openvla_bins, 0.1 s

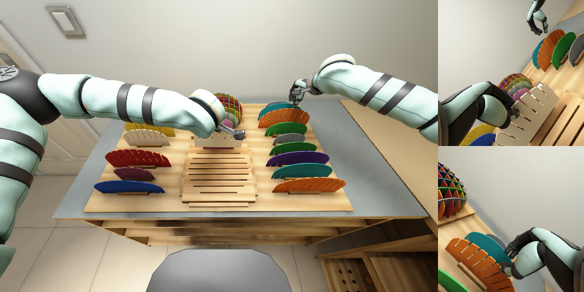R 278 -167 599, 0 53 85, 0 -85 53, 16, tips 13 25 104, 18 54 105, 4 54 105. L -1 -52 502, 2 50 86, -17 85 -49, 0, tips 15 -37 101, 18 -47 104, 4 -45 101. Base. Head 0 45. Camera 1370, 0 -62 -78

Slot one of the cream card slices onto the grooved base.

128 128 128 128 128 128 53 128 128 128 128 128 128 128 128 128 128 132 133 128 128 128 0 128 128 128 128 128 128 128 128 128 128 128 128 128 128
